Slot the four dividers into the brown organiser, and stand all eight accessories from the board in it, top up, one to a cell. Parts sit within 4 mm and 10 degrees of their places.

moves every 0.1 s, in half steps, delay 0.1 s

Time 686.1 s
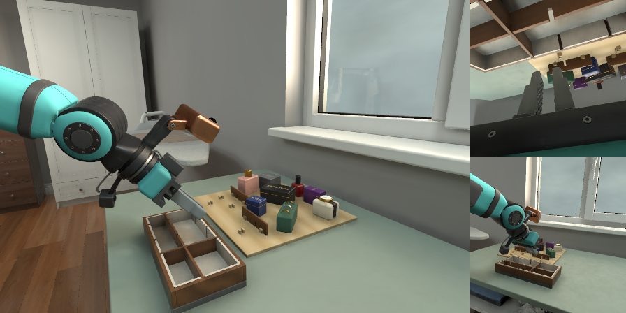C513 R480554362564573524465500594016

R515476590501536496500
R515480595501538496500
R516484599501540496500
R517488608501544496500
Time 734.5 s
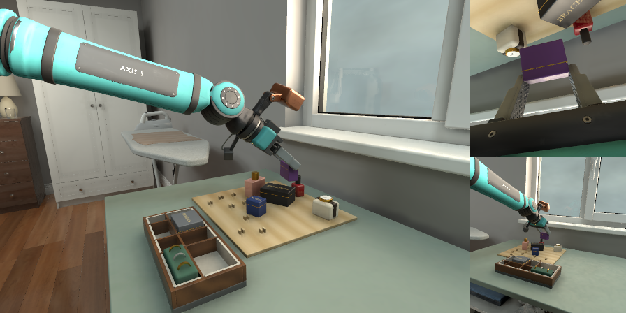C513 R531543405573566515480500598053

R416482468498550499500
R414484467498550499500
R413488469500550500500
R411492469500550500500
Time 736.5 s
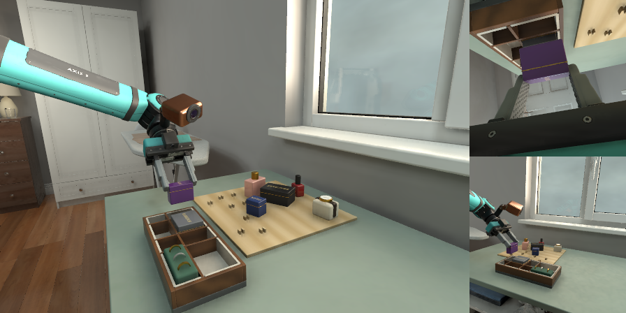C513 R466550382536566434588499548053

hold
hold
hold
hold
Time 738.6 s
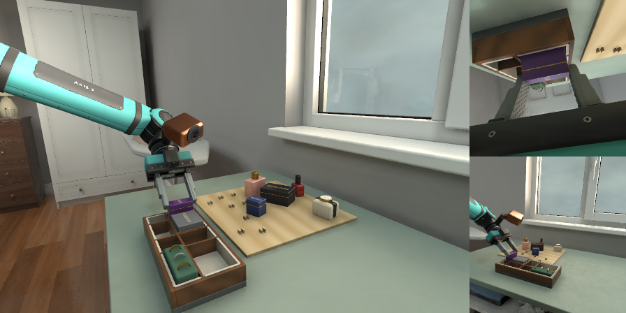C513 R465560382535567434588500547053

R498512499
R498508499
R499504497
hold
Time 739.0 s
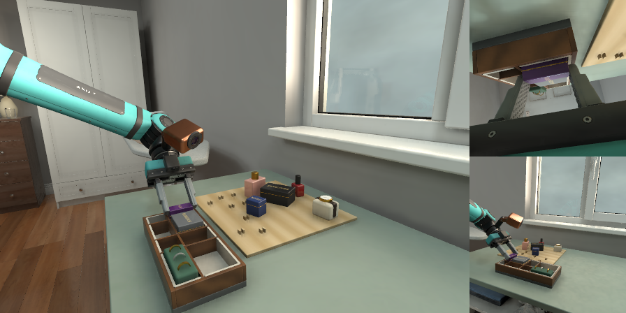C513 R465563382535567434588500547053

hold
hold
R499498497500500500510
R499498497500500500507
hold
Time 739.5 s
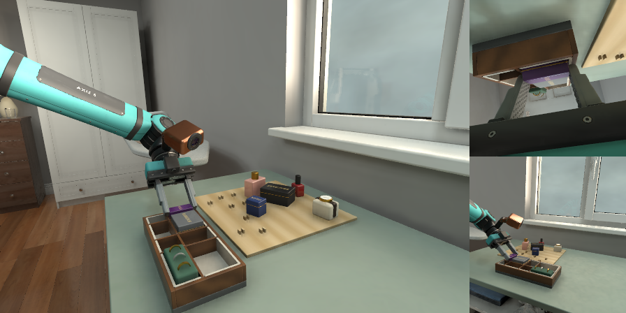C513 R465563382535567434588500547057

hold
R498494499
R500480500
R504462499
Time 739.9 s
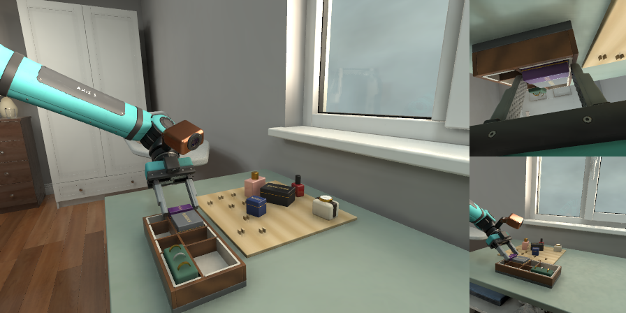C513 R465563382535567434588500547060

R524446504501494498500
R545440512500490500500
R577444523502482501500
R600454529502476501496
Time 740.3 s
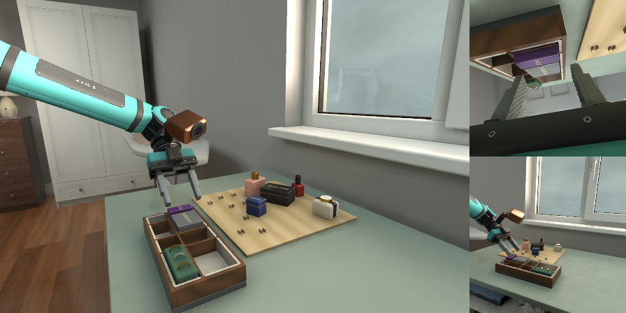C513 R468556383537567435587500549060

R619468536502472501500
R626480538501470498500
R628496539501470498500
R626508538501470498500
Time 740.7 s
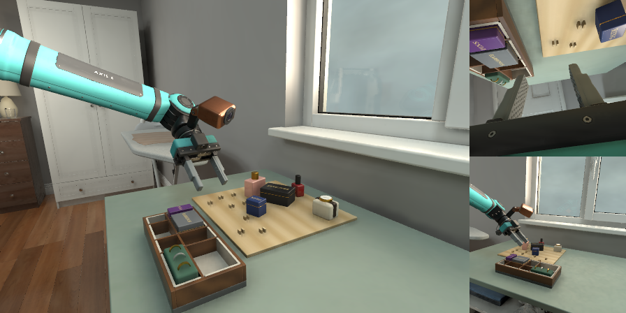C513 R486550389544568441579501561056

R611520533502472501500
R594532529503476499500
R565538519503484499500
R540538512501490498500
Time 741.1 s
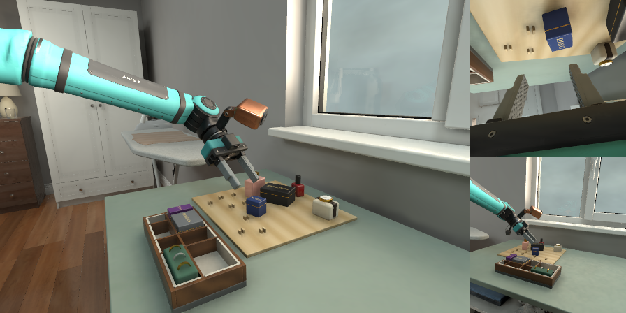C513 R505553395552568449569501572056

R517526506501494498500
R506514500
hold
hold
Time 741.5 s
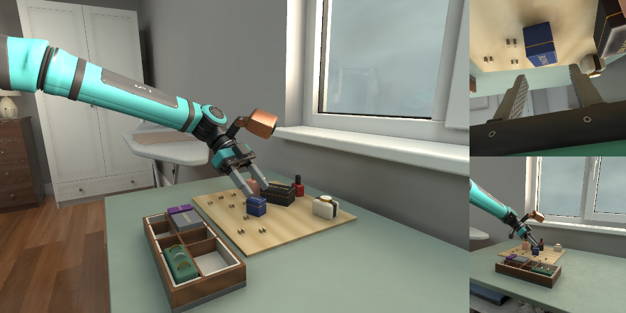C513 R511559397555568452566500575056

hold
R498506499
R496514499
R498522499
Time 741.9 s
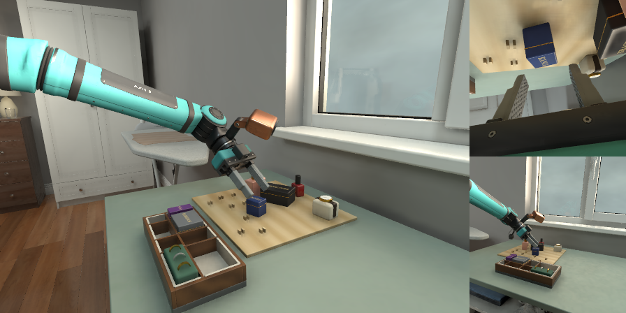C513 R511559397555568452566500576056

R499522497499500502500
R499518497
R499514497
hold
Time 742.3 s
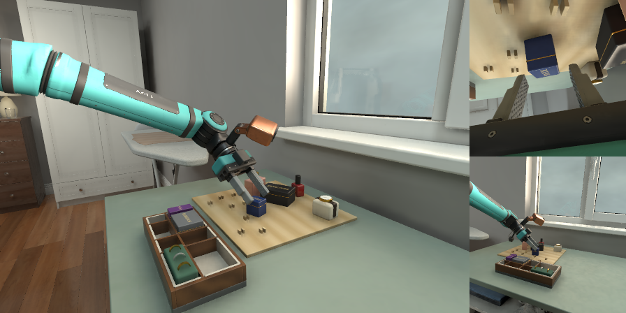C513 R511563397555568452566500576056

hold
hold
R499498497500500500469
hold
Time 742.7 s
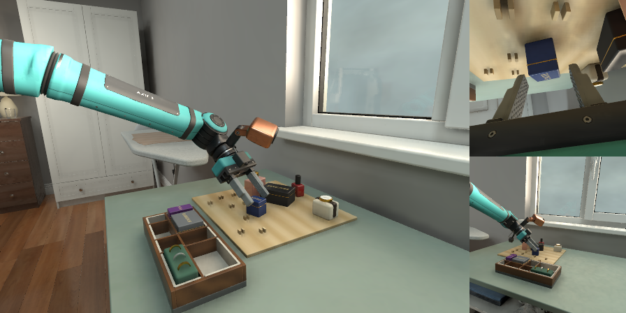C513 R511564397555568452566501576056

hold
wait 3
R495488496
R493470491501502498490
R479452480501504498500
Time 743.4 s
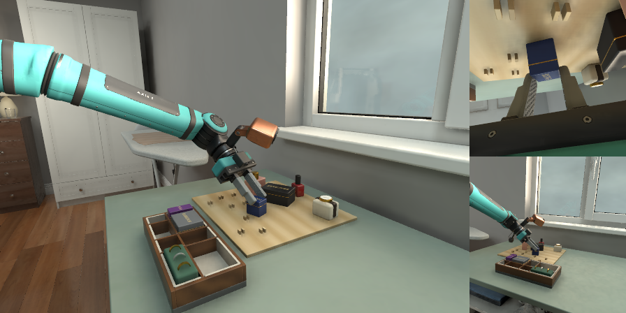C513 R511564397555568452566501576032

R464440464501508498500
R443436444500512500500
R429440426500518500500
R416448413500520500500
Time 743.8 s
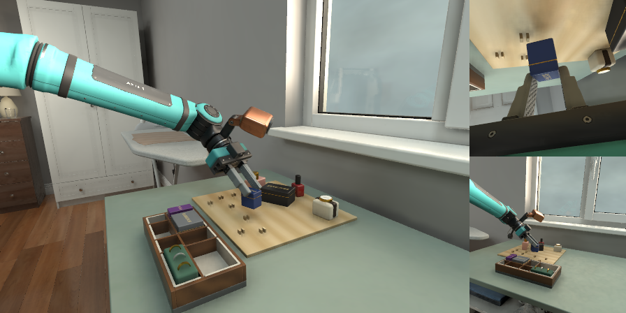C513 R506556392554568450568500573031

R408458406500522500500
R403468402500524500500
R401474401499524502500
R401484401499524502500
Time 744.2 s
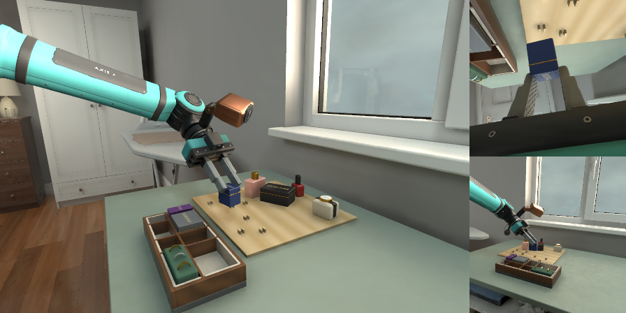C513 R492549377548568444576500565031

R401490401499524502500
R407500408500522500500
R417508418500520500500
R432516434500516500500
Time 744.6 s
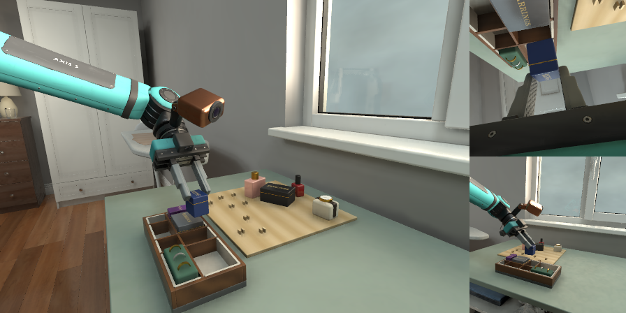C513 R477547361540568439584500554031

R452524451499512502500
R468522470499508502500
R484516486
hold
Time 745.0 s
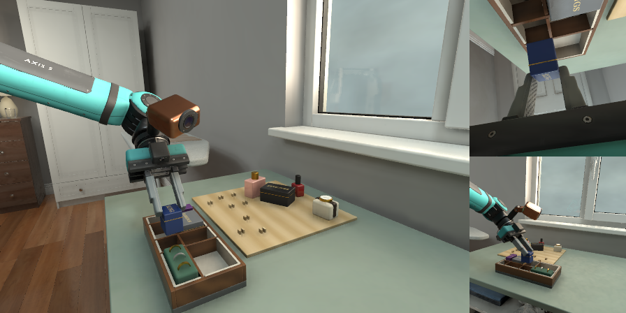C513 R468550352535568436588500548031

hold
hold
R498508499502500501500
R498520499
R498530499504500501500
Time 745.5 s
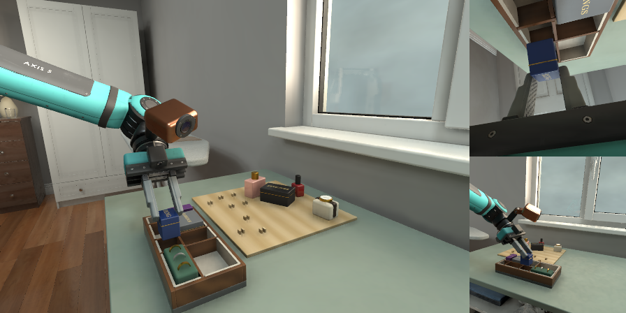C513 R467552351534568435588500547031

R498534499
R498534499
R498534499
R498528499
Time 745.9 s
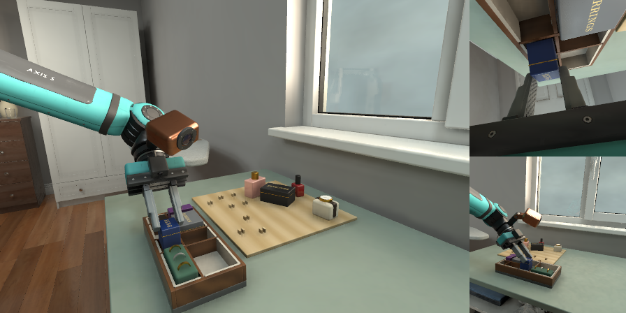C513 R467557351534569436588500547031

R498522499
R498516499
R498512499
R498508499
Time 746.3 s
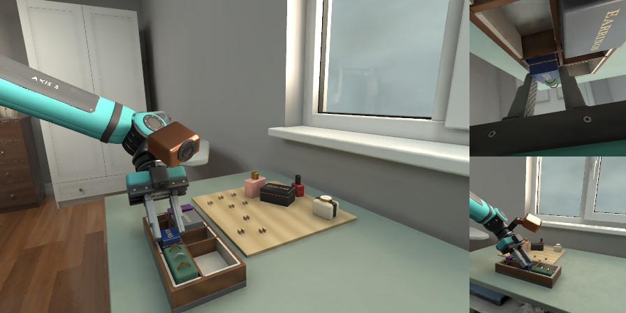C513 R467562352534569436588500547031

hold
hold
R499498497
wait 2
R499498497501500498510
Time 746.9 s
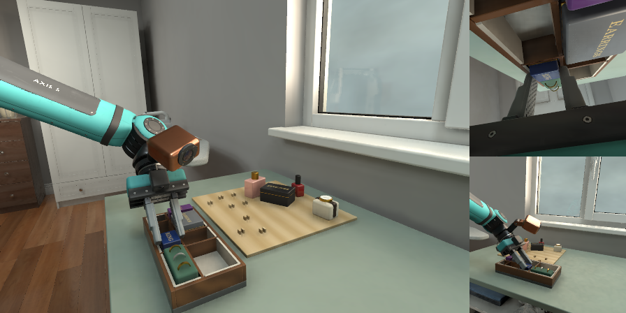C513 R467563351534569436588500547031

R498498499501500498509
hold
hold
R498486499
R500470500500498500500
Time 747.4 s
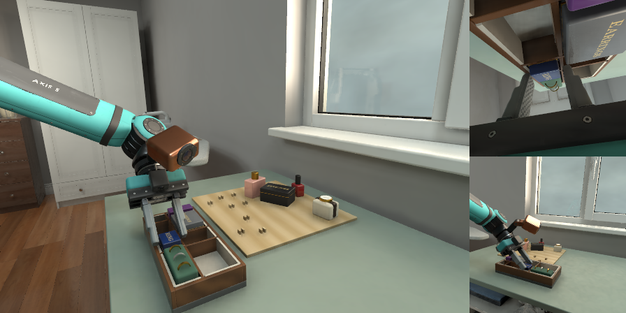C513 R467563352534569437588499547040

R508450513500494500500
R522440535500488500500
R539438563500480500500
R555444585498474499500
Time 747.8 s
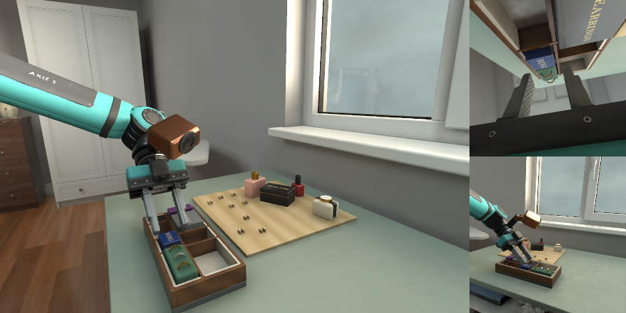C513 R468557353536569437587500549040

R565452604498468499504
R572460614499464497500
R574468620501462498500
R576474620501462498500
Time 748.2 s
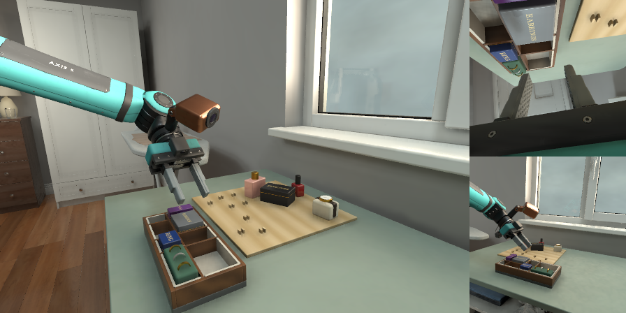C513 R478549369545569443578500563044

R578480623501462498500
R578484623501462498500
R577490625501462498500
R575494624501460498500
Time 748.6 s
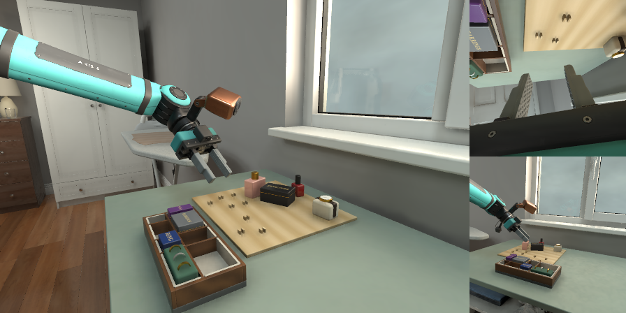C513 R490545390557569454563500578044

R575498624501460498500
R575504624501460498500
R571510616501464498500
R565518606501466498500
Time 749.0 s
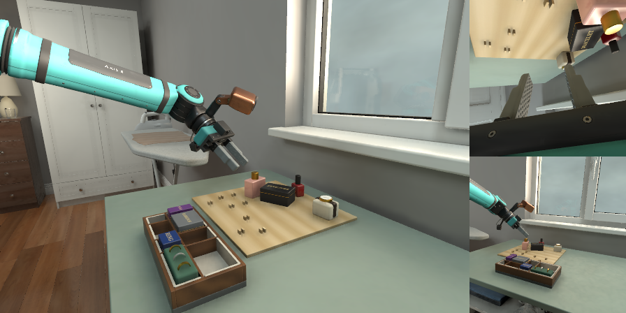C513 R502545411565568467544501590044

R550524586501472498500
R536528559501480498500
R522526535503488499500
hold
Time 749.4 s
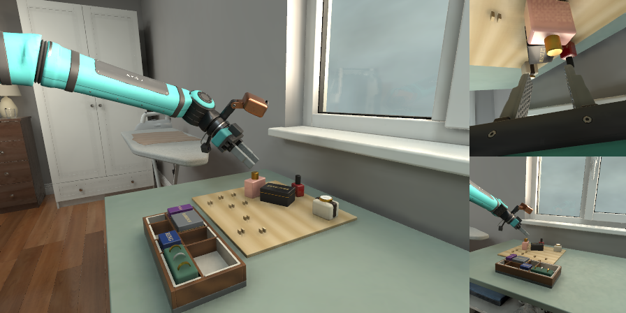C513 R511549427570568478529501596044

hold
hold
hold
R499510497
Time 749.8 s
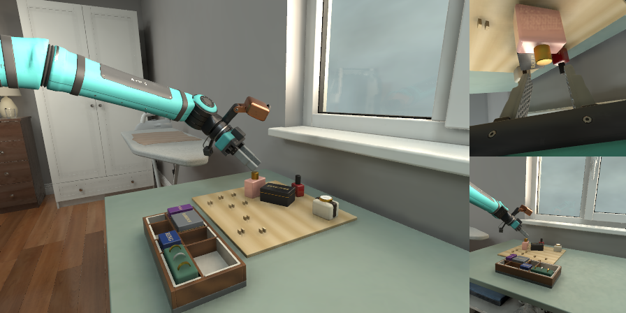C513 R512551429571568481526500596044

R499520497
R499528497
R499526497
R499520497
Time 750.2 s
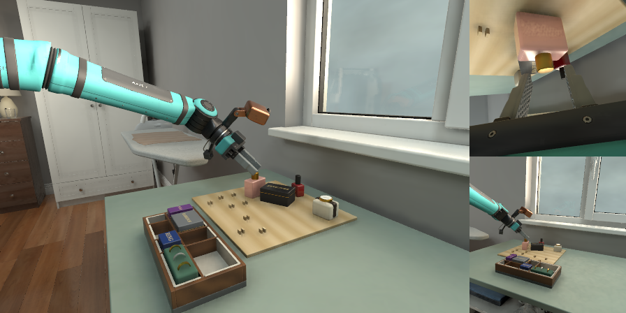C513 R512555429571568481526500596044

R499516497
hold
hold
hold
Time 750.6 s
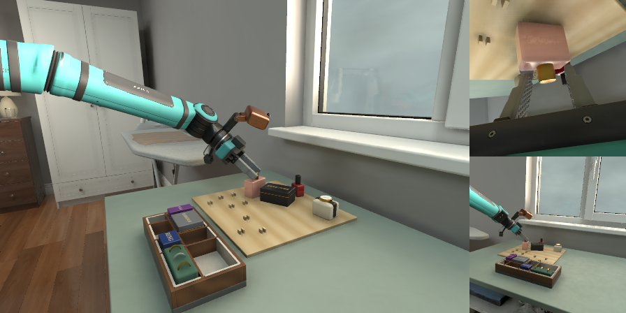C513 R512558429571568481526500596044

R498498499500500500469
hold
hold
R499496497
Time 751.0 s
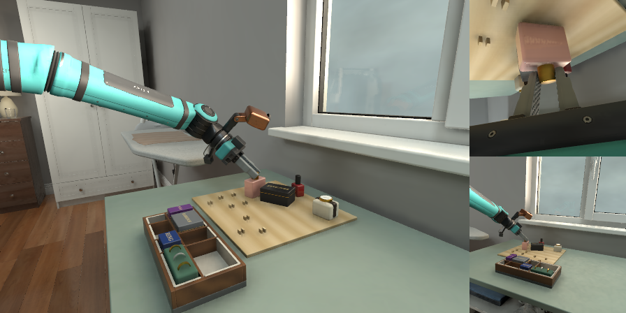C513 R512558429571568481527500596021

R499494497500498500500
R494478492500496500500
R488460485500492500490
R473442467501482498500
R460434452501472498500
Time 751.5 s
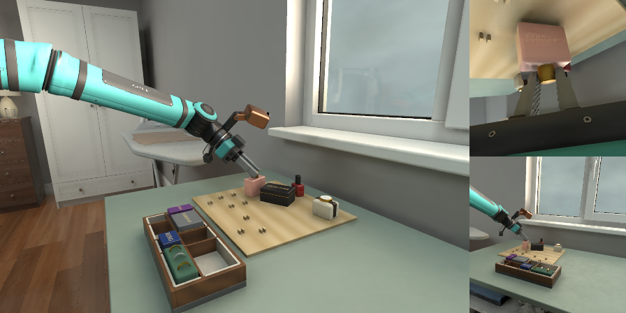C513 R512556428571568482525500597021

R445438434501462498500
R435444426500456500500
R431456420500452500500
R429462420502450501500
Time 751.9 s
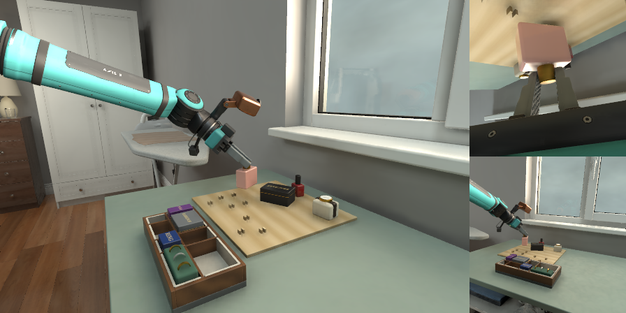C513 R505546419574567495506500600021

R429470418502450501500
R429474418500452500500
R432480421500454500500
R433482425500456500500
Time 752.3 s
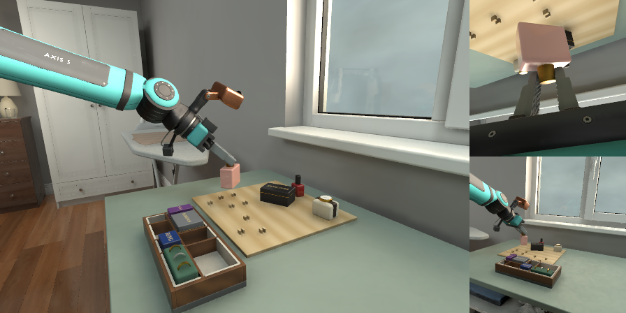C513 R493541406572568517478500598021

R436486429500458500500
R438488429500458500500
R436492429500458500500
R432494427500456500500
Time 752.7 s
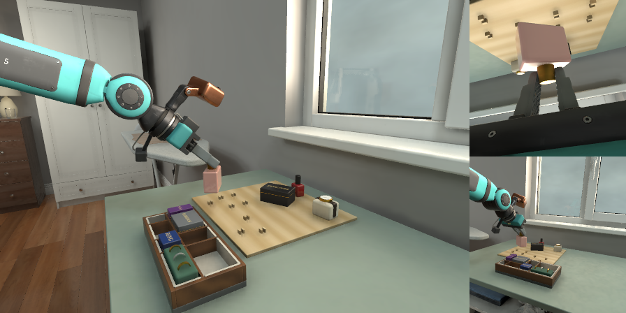C513 R483539394566568533455500589021

R429496424500454500500
R428498422500452500500
R428504422500450500500
R430510427500454500500
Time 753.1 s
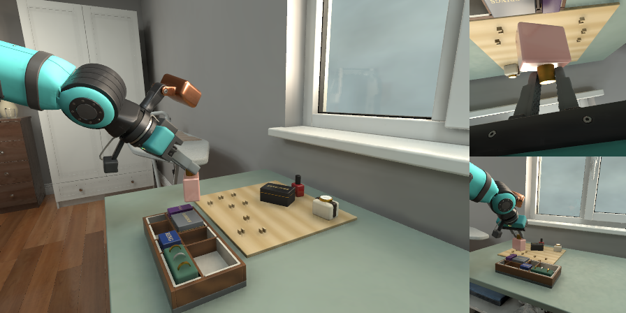C513 R472539381555568549434500575021

R438516436500460500500
R452524451500470500500
R466528465500478500500
hold
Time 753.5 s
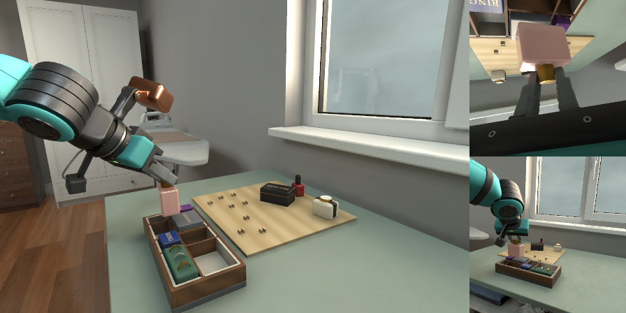C513 R462542370543567561418500558021

R490512492
hold
R496498499
hold
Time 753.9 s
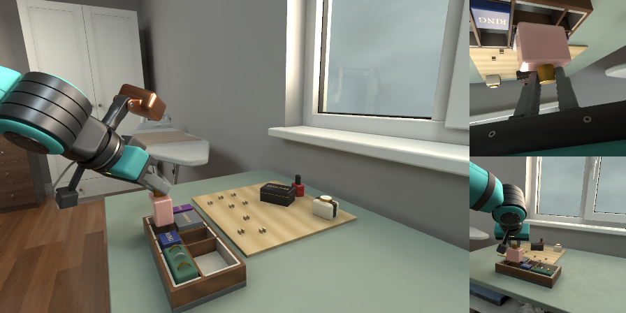C513 R460545367539567563415500553021

hold
hold
hold
R499498502
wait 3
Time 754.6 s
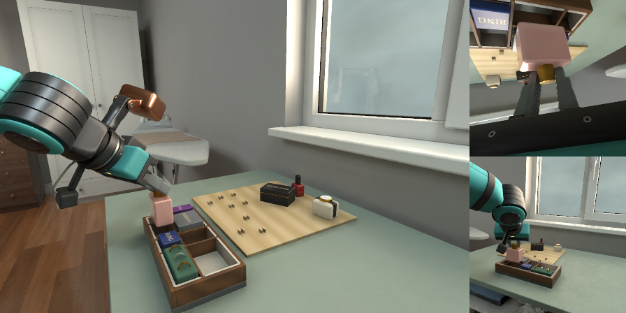C513 R460545368539567563415500553021

R498498499
R496506499
R496514501499500502500
R497524501
R497528501
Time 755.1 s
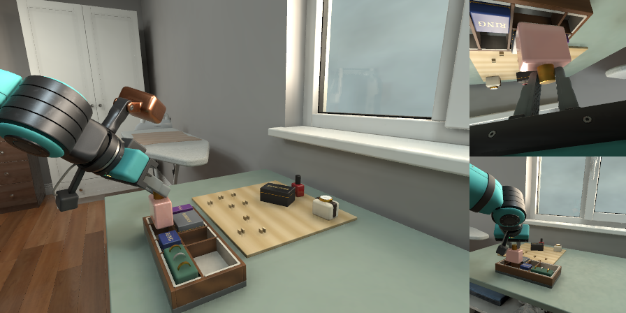C513 R460546368539568563415500553021

R498532499
R498532499
R498528499
R498524499
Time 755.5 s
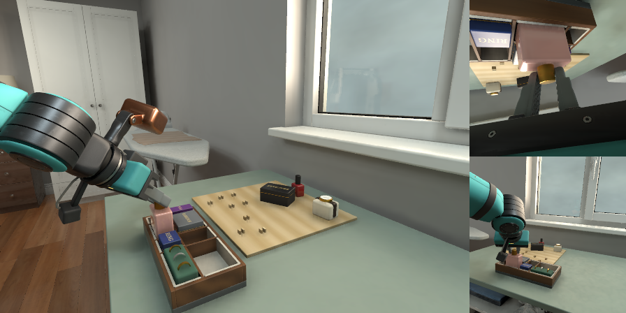C513 R460552368539568562415499553021

R498520499
R498518499
R498514499
R497510501
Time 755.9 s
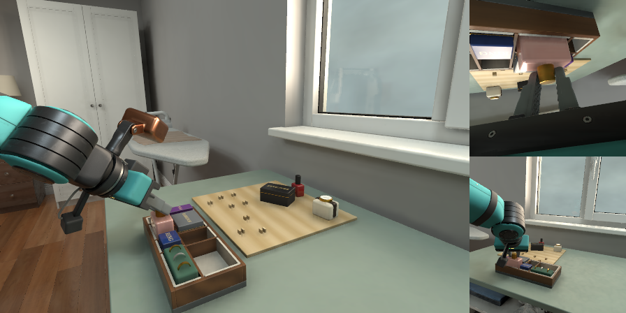C513 R460556368539568562415499553021

hold
hold
R498498499
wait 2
R498498499498500499510
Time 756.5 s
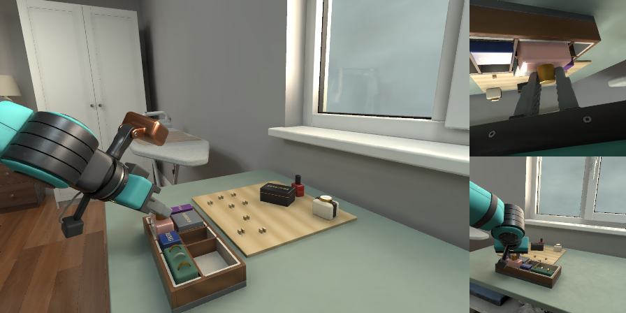C513 R460557368539568562415499553021

R498498499498500499507
hold
hold
R500486500
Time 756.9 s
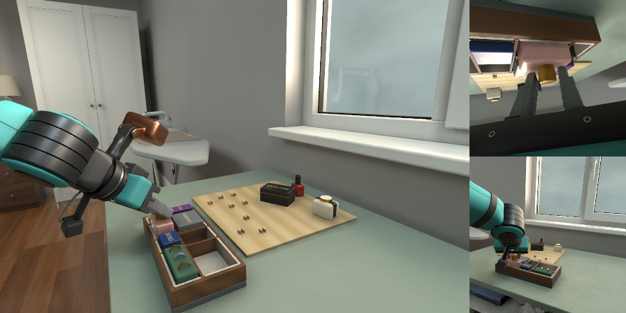C513 R460557368539568562415500553028

R501468503
R513450511
R531440526
R559440544
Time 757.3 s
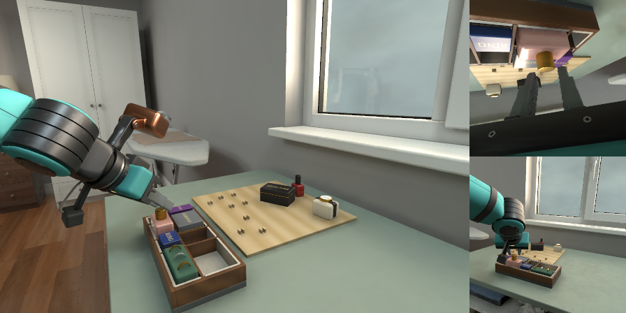C513 R461552368539568562415500553028

R584446562
R599458573503500499540
R609470583503500499540
R612480584503502499540
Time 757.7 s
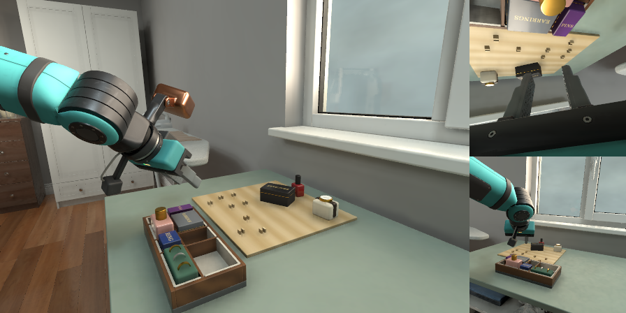C513 R474544379539568562415500553049

R614486587501502498540
R612496584501502498528
R612502586
R612510584
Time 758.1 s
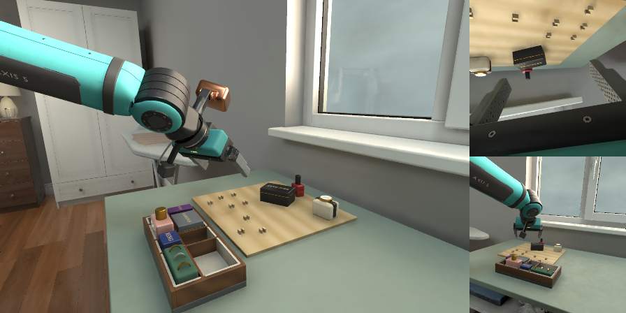C513 R493542393539568562416500554106

R612516584
R610524584
R609534583
R599544573
